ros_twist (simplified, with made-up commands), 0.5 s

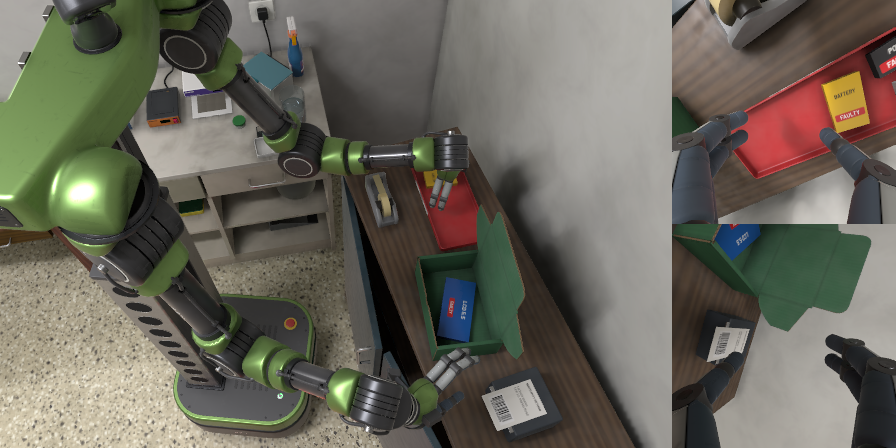R 632 -294 1207, 75 56 -35, 6 47 88, 89, tips 0 -54 146, 12 53 146, -12 53 146. L 612 230 1059, -4 -6 -100, 28 96 -7, 78, tips 0 48 145, 12 -47 147, -12 -47 147. Base. Camera 452 -615 2307, -7 50 -86, 100 9 -3

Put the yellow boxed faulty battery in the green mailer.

right_twist: {linear: {x: 0.000, y: 0.001, z: 0.000}, angular: {x: 0.00, y: 0.00, z: 0.00}}
right_gripper: {position: 0.090}
right_thumb: {thumb_x: 0.000, thumb_y: 0.000, thumb_z: 0.000}
right_index: {index_x: 0.000, index_y: 0.000, index_z: 0.000}
right_middle: {middle_x: 0.000, middle_y: 0.000, middle_z: 0.000}
left_twist: {linear: {x: 0.006, y: 0.129, z: -0.025}, angular: {x: 0.09, y: -0.05, z: 0.67}}
left_gripper: {position: 0.079}
left_thumb: {thumb_x: 0.000, thumb_y: 0.000, thumb_z: 0.000}
left_index: {index_x: 0.000, index_y: 0.000, index_z: 0.000}
left_middle: {middle_x: 0.000, middle_y: 0.000, middle_z: 0.000}
cmd_vel: {linear: {x: 0.000, y: 0.000}, angular: {z: 0.000}}
